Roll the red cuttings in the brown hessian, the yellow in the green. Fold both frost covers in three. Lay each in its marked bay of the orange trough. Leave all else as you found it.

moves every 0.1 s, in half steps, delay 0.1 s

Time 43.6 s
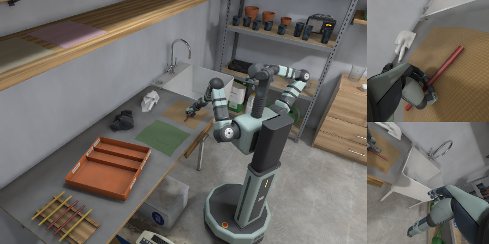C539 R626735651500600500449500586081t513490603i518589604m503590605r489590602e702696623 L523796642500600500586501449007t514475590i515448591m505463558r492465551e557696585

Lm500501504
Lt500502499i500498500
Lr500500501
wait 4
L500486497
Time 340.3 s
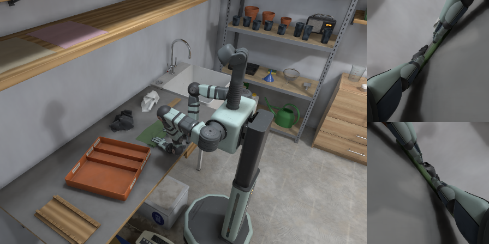C539 R492807586459590516416456531025t547587562i523621581m504630585r485622582e526709594 L471805559467590530565544439025t546413562i523379581m503371585r485378581e484707525

R487500507499500499500r500498501 L484502510
R486502508m500495505 L484500510
R486502508m500495505 L486500508i500503504
R486500508 L486500508
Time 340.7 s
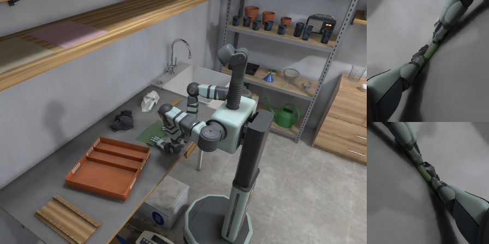C539 R489807588459590516416456531024t547587562i523621580m504628586r485622581e525707590 L468805561467590530565544439025t546413562i522379581m503371585r486379582e486705527

R487500510i499499501m500497504 L487500510i500504504
R487500510i499499502m500498503r500498502 L487502510
R486500508m500499502r500501500 L484502510i501504504
R486502508m500499501 L484500510t501500500
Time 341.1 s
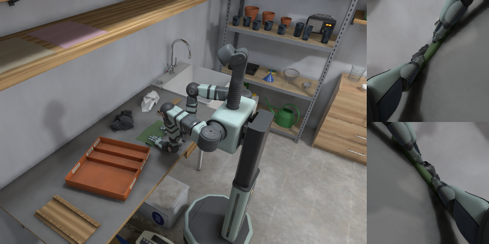C539 R485807590459590515416456531024t547588562i522621581m504627588r485620583e524705586 L464805563468590530566544439024t546412562i522380582m503371585r486379582e489704529

R486502508m500499500 L486500511t501500501i501503502
R486500508m500500499 L486502511
R484500510 L486500508i501500500
R484500510m500503497 L486500508t501501502i500499499
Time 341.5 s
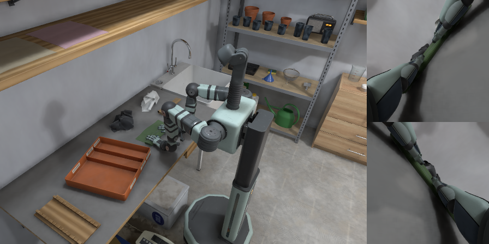C539 R482807592459590515416456531023t547588562i522620582m504627588r485622582e523705584 L461804565468590530566544439023t547412561i523383584m503371585r486379582e490703531

R486502508t500499502 L484502510t500501502i500498498
R486500508 L484500510t501501502i499497498
R484500510 L486500508t500501502
R484502510t501498502 L486502508
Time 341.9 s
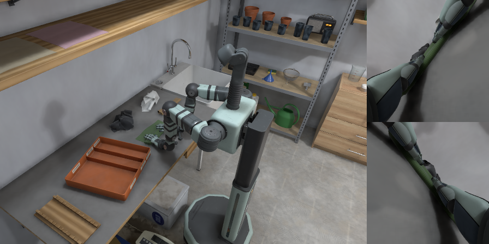C539 R479807594459590515416456531024t547588562i522620582m504629586r485622582e523704583 L458804567468590530566544439025t547413562i523380582m503371585r486379582e491703531

R484502510 L486502511i500500499
R487502510 L484502510i500499498
R486502508 L486502508t499501501
R486502508 L487502510i500499499
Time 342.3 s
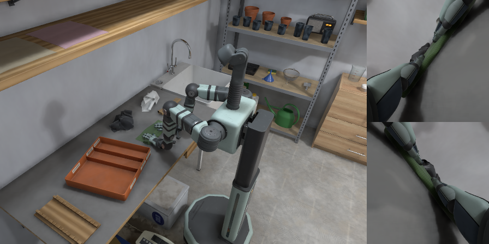C539 R476807596459590515416456531025t546587563i522620582m504629586r485622582e523704582 L455804569468590530566544439025t548413562i522380583m503371585r486379582e492703532

R486502508 L487502510
R486502508 L486500508
R486502508t500500501 L486502508t500500501i500498498
R487500510 L486502508
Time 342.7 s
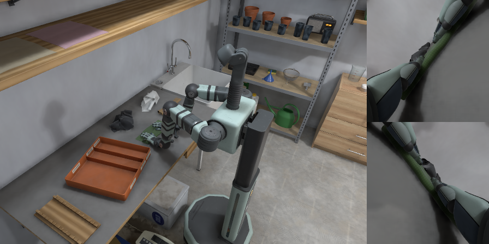C539 R472807598459590515415457531025t547587563i522620582m504629586r485622582e522704581 L451804571468590530566544439025t546413562i522379582m503371585r486379582e492704532

R487500510 L487502510t500500501
R487500507 L489500508
R493502504t499500500 L493502504t501501501
hold
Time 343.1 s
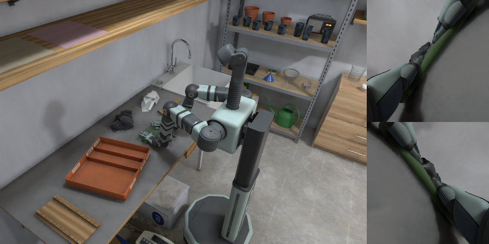C539 R469807600459590515415457531025t547587563i522620582m504629586r485622582e522705581 L448804574468590530566544439025t546412563i522379581m503371585r486379582e492704532

hold
Lt501501501
hold
R500496500t501500501 L501498499
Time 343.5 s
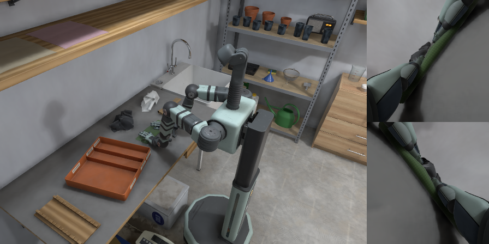C539 R469807600459590515415457531025t546587562i522620582m504629586r485622582e522705581 L448804573468590530566544438025t546413563i522379581m503371585r486379582e492704532

R500488500 L501490499
R503476497e503478511 L503478497e492480491
R510464493e507466521 L510466493t501500500e482472484
R520460489e509462527 L519464488t500499499e479466478
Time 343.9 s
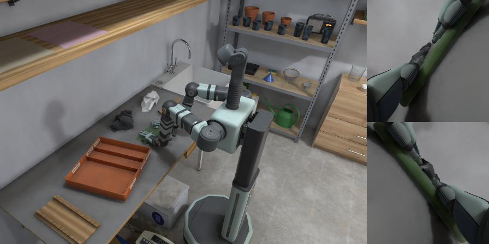C539 R470804600460590515415457531025t547587563i522620582m504629586r485622582e523703582 L449801573468590529566543438026t547413564i522379581m503371585r486379582e491702531

R530468482499498501500t500500499e511470528 L529472481e478476477
R537480478e512484533 L537482475e476486476
R540492475e511496534 L541490474t501500500e479492476
R540498475e508504526 L540498475
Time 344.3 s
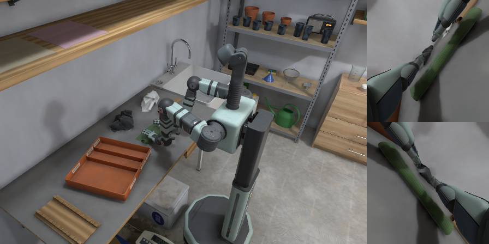C539 R476798596459590515415456531025t547587562i522620582m504629586r485622582e525695588 L455796569468590530566544438025t547413563i522379581m503371585r486379582e487696526

R533502479e503508511 L533500479t499500500
R523502486 L523502486t498499500
R511502492 L513502493t497499500
Lt496498500
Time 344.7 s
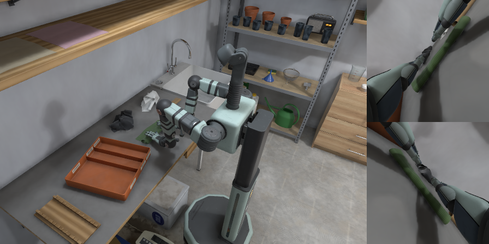C539 R482798593459590515415456531025t547587562i522620582m504629586r485622582e526696592 L461797565468590529566544438025t547413563i522379581m503371585r486379582e484696524

Lt499500500
Lt501500500
L501498499t504501500
L501498499501500501500
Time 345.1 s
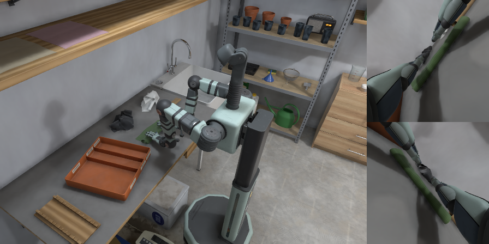C539 R482799593459590514415457531025t547587562i522620582m504629586r485622582e526696592 L461797565468590529566543438025t546413562i522379581m503371585r486379582e484696524

Lt501500500
R501500501 Lt499500500
hold
Lt501500500
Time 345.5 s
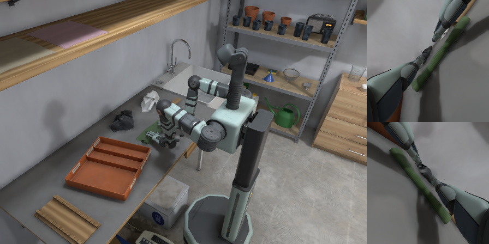C539 R482799593459590515415456531025t547587562i522620582m504629586r485622582e526696592 L461797565468590530565544439026t548413562i522379581m503371585r486379582e484696524

Lt499499500
hold
R501508499501502501500 L500508500
R499520499 L499522501t499500500
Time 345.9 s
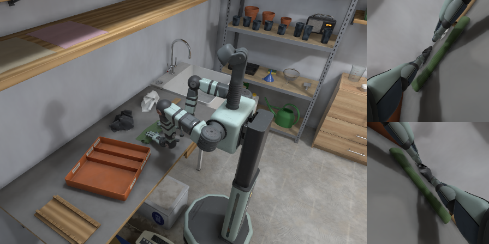C539 R482799593459590515415456531025t547587562i522620582m504629586r485622582e526696592 L461797565468590530565544439025t547413562i522379581m503371585r486379582e484696524

R497528500 L497528503t501500500
R497530500 L497530503t499500500
R500520500 L499520501t500500501
hold
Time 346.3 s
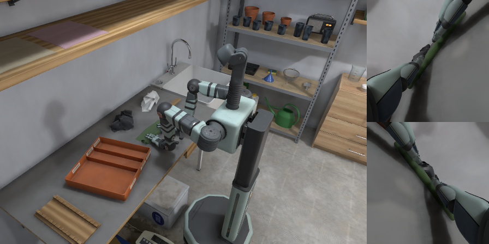C539 R481805593459590515416456531025t547587562i522620582m504629586r485622582e526703592 L460803566468590530565544438025t547413562i522379581m503371585r486379582e485702525

R501500499 L501498499500500500500
hold
hold
L503500500
R501500499 L503502500
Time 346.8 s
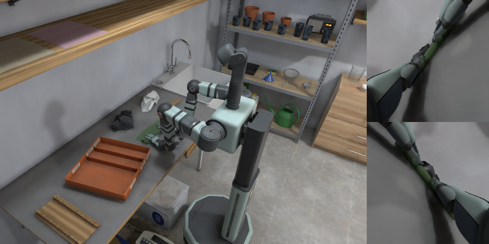C539 R481805593459590515416456531025t547587562i522620582m504629586r485622582e525703592 L460803566468590530565544438025t547413563i522379581m503371585r486379582e485702525

R503502500 L501502499
R503502500 L501502499
R501502499 Lr499500500
R501502499 L503502500r499500500
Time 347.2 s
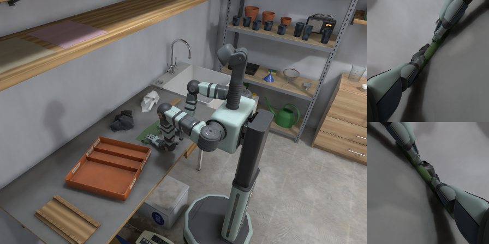C539 R481806593459590515416456531025t547587562i522620582m504629586r485622582e525704591 L460804566468590530565544439025t547413563i522379581m503371585r486379582e485703526

R501502499 L501504499
R501502499 L503502497i501499499
R501504499
R501504499
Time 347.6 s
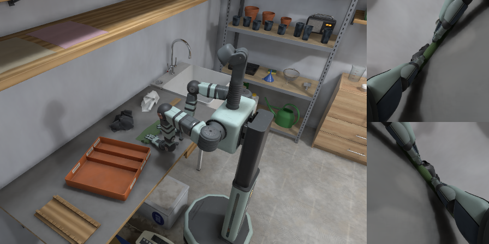C539 R481807593458590515416456531025t547587562i522620582m504629586r485622582e525705591 L460804566467590530565544439026t547413563i522378580m503371585r485378581e485704526

Ri501500500
R501502499 L500502500r500501502
Lm500502502
Ri500499501m500499501
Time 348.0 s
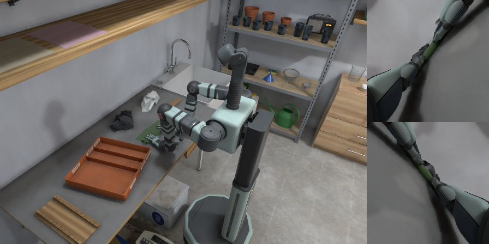C539 R481807593458589516416455531026t547587562i522621581m504630585r485622581e525705591 L460805566467590530565544439027t547413563i523378580m503370584r485377580e485704526

Rr500499501 Lr500501502
Ri500498501 Lr500501501
Rm500498502 Lm501502503
R497502503i500498502r500498502 L499500501
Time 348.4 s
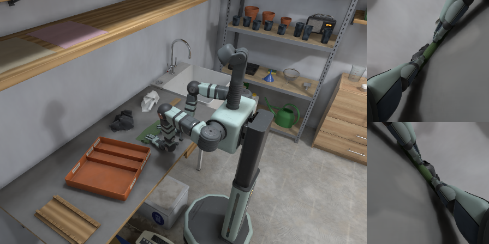C539 R481807593458589516416455531026t547587562i522621580m504630585r485622581e525705591 L460805566467590530565545439026t547413563i523378580m503371585r485377581e485704526

R491502506 L491502506
R487500507 L487502510
R486502508 L486502511m500502502r499500499
R484502510 L486500508r500500499
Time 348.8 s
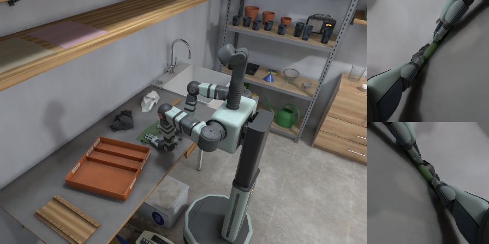C539 R479807594458589516416455531025t547587562i522620581m504628586r485622581e525705590 L458805567467589530565545439026t547413563i523378579m504371586r485378581e486704526

R486500508 L486500508r500500499
R487500510i500498503m500501500 L487502510r500500498
R487500510m500501499 L487502510m500500499r500500498
R486502508r500501500 L486500508m500499498r500499497
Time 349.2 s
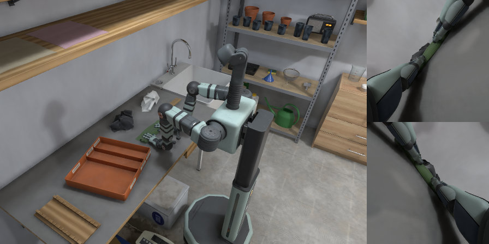C539 R476807596458589515416455531025t547587562i523621580m504628586r485621582e525705590 L455804569467590530565545439025t547413563i523378579m504373587r485378582e486704526

R486500508t499501501 L486500508t500500499r500498495
R486502508i500498502 L484502510r500498494
R486502508m500500499r500500499 L486502511r500497493
R487502510m500500499r500500499 L486500511r500499497
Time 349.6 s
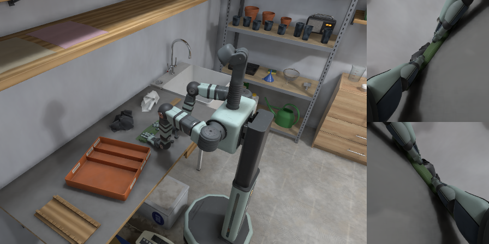C539 R472807598458589515416455531024t547588562i523620582m504628587r485622582e525705589 L452805571467590530565544439025t547413562i523378579m504372586r485376580e486704527

R487502510i500501499m500500499r500500499 L486500508t500500501r500501502
R487502510i500502498m500500498 L486502508i500501501r500503505
R487502510t499499502m500500497 L486502508t500501502r500503505
R487502510m500504493 L487502510
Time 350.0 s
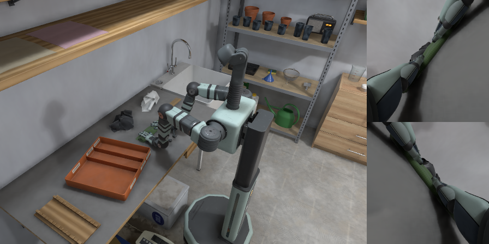C539 R469807600458589515416455531023t547588561i523620582m504626589r485622581e524706589 L448804573468590530565544439025t547412561i523378580m504372585r485377579e486705527

R487502510m500502496 L487502510i500501501
R487502510m500502498 L487502510t500501502
R487502510t499499503 L486502508
R486502511 L484502510
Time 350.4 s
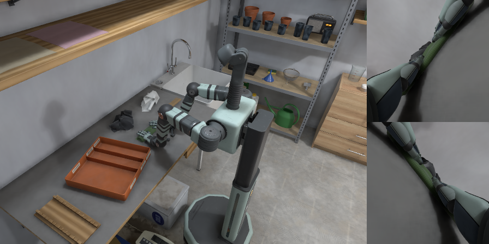C539 R466807602458589515416455531024t547588561i523621581m504629584r485622581e524706589 L445804575468590531565544439024t546412562i523379581m504372585r485378581e486706527

R486502511m500500501 L484502510t501502502
R487502510 L486502508
R487502510t500498502 L487502510t501502503
R486502511 L487504510
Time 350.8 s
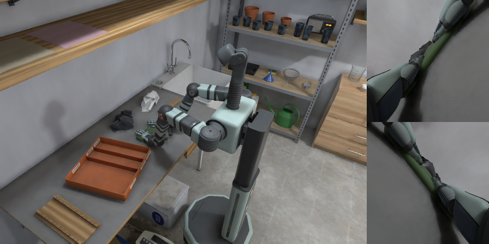C539 R462807604458590515416455531025t547587562i523621581m504629585r485622581e524707589 L441804577468590530565544439025t546413562i523379581m504372585r485378582e486707527

R486502511t500499502 L487504510
R487502510 L486504508
R487502510t499499502 L486504508
R491504508t499499502 L491504506
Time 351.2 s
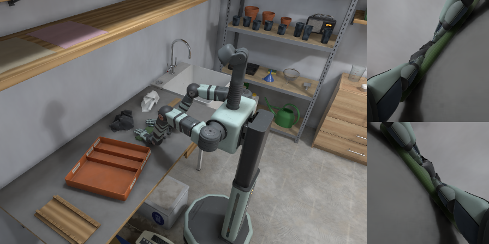C539 R459807606458589515416455531025t547587563i523621581m504629586r485622581e525708589 L438804580468589531565545439024t546412562i523379581m504372585r485378582e486708527

Lt502502502
L501504499
R503502500
hold
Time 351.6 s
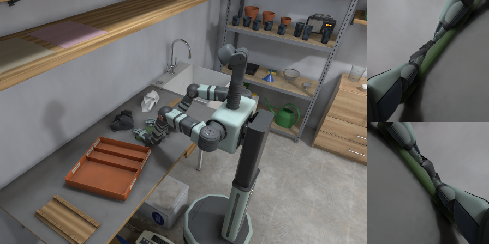C539 R458807607458589515416455531025t547587563i523621581m504629586r485622581e525709589 L437804580468590531565545439024t547413562i523379581m504372585r485378582e486709526

Lt501502502
hold
R503498500 L501498499
R503488500 L501488499
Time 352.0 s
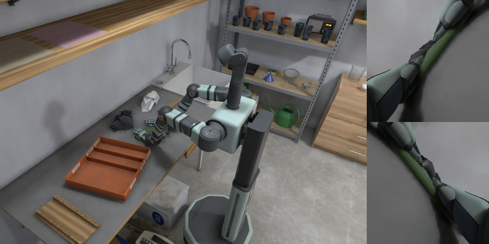C539 R458807607458590515416455531025t547587563i523621581m504629586r485622581e525709589 L437804580468590531565545439025t546413562i523379581m504372585r485378582e486708526

R506476497t500499501e504478516 L503478497
R513462493 L511468492
R524460485t500501499 L524466485t500499499e493462490
R536470477501500499500t500501498 L534474478499500499500t499498498e486468483
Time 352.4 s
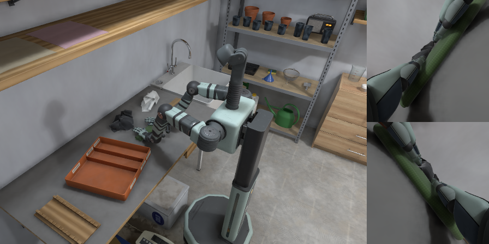C539 R459803607459590515416456531026t546586564i523621581m504629586r485622581e525704591 L437800580468590530566544439026t548414564i523379581m504372585r485378582e486704527

R541484474 L540486472
R543494472 L543494472
R541500477 L540500475
R531500481 L533500482
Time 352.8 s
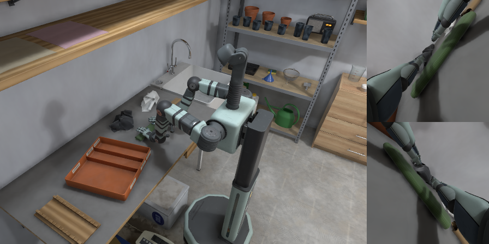C539 R468799601459590516415456531025t546587562i523621581m504629586r485622581e526697591 L447797574468590529566543438025t547413562i523379581m504372585r485378582e484697524

R521502488 L523500486t501500500
hold
R503500497
Lt498499500
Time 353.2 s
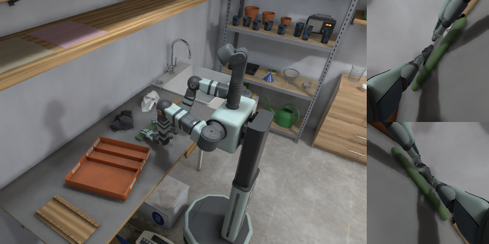C539 R472799599459590516416456531025t546587562i523621581m504629586r485622581e526697591 L451797572469590530566543438025t548413562i523379581m504372585r485378582e484697524

Lt497499500
R500504500 L500504500
R499516501499500501500 L499516501t499500500
R496526504 L497526503500500503500t501501500
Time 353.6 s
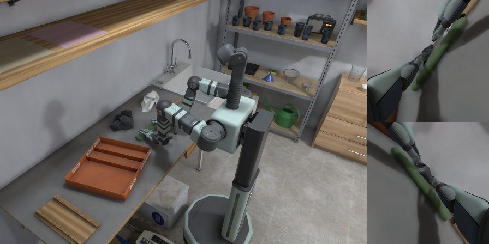C539 R471799599459590516416456531025t546587562i523621581m504629586r485622581e526697591 L450797572469590529566543438024t545412562i523379581m504372585r485378582e484697524

R493528504 L496528504
R494522503499498501500 L496522504
hold
L503502497
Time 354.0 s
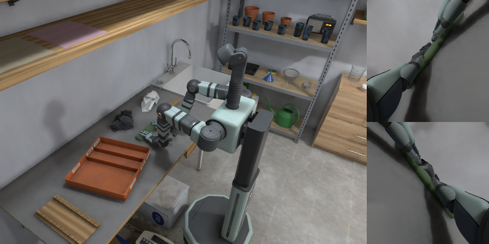C539 R470805600459590515416456531025t546587562i523621581m504629586r485622581e525703590 L449803573467590529565544438025t546413562i523379581m504372585r485378582e485703525

Lm500500501
hold
Li499501501
hold
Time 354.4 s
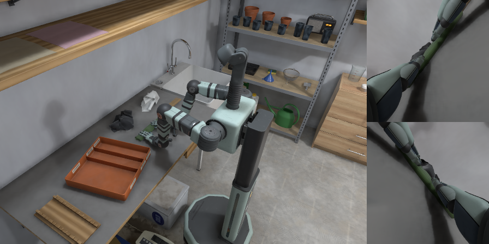C539 R470805600458590514416456531025t546587562i523621581m504629586r485622581e525703590 L449803573467590529565544438026t546413562i523379581m504370585r485378581e485704525

R501500499 Lm499501501
R501502499 Li500501502
R501502499 Lm499501502
R503502500 L501502499i500502502
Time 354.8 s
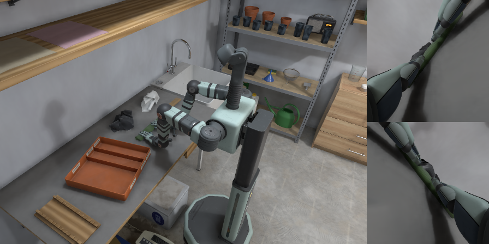C539 R470806600458590514416456531025t546587562i523621581m504629586r485622581e525704590 L449803573467590530565544438026t546413562i522379581m503371585r485378581e485704525

R501502499 Li500501501
R501502499 Lm500501501
R501502499 Li500502502
R501504499 Lr500501501
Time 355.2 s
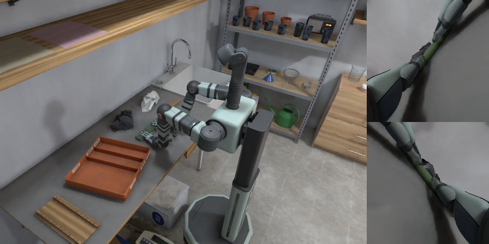C539 R470806600458590514416456531025t546587562i523621581m504629585r485622581e525704590 L449803573467590530565544438026t546413562i522379580m503371585r485378581e485704525

Lm501502502
R501504499r500500501 L501502499
Rm500499501 Li500502502
Rr500499502
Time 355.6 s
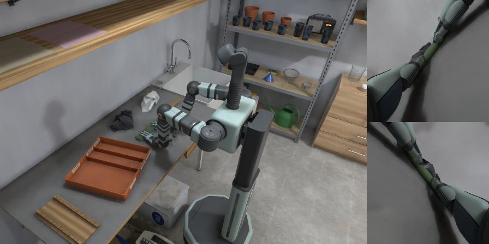C539 R470807600458590515416456531026t546587562i522621581m504630585r485623581e525705590 L449803573467590530565544438025t546413562i523379581m504371586r485378582e485704525

Ri500499501m500498502
Rr500499501 Lr501500501
Rm500498502r501500500
Ri500499501
